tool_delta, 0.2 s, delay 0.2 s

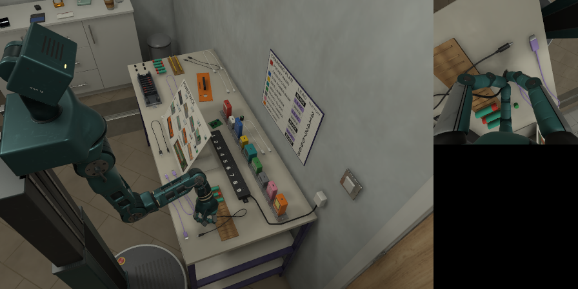R -45 1248 617, -16 98 -7, -81 -9 58, 1, tips 0 -8 137, 9 5 154, -8 4 137. Base. Camera 1298, 1 77 64, 100 -1 0

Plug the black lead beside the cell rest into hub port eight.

R473490466505498504499t500512490i495497498m516491484 B500500500
